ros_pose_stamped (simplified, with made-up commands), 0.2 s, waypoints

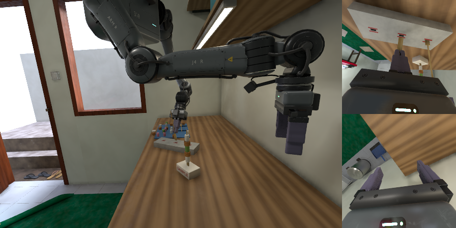R 571 -191 234, 0 0 -100, 0 100 0, 94. L 127 159 108, -6 -53 -85, 99 -11 0, 2. Base. Camera 459 -632 394, -40 89 -21, 92 40 -6
right_pose: {position: {x: 0.5707, y: -0.1907, z: 0.2343}, orientation: {x: 0.000, y: 1.000, z: 0.000, w: 0.000}}
right_gripper: {position: 0.0940}
left_pose: {position: {x: 0.1265, y: 0.1585, z: 0.1076}, orientation: {x: 0.717, y: 0.640, z: -0.206, w: 0.183}}
left_gripper: {position: 0.0024}
base: {forward: 0.0000, left: 0.0000, turn_left: 0.000}

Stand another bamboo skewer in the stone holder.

right_pose: {position: {x: 0.5700, y: -0.1903, z: 0.2340}, orientation: {x: 0.000, y: 1.000, z: 0.000, w: 0.000}}
left_pose: {position: {x: 0.1260, y: 0.1569, z: 0.1031}, orientation: {x: 0.716, y: 0.639, z: -0.209, w: 0.186}}
left_gripper: {position: 0.0004}
base: {forward: 0.0000, left: -0.0002, turn_left: 0.000}
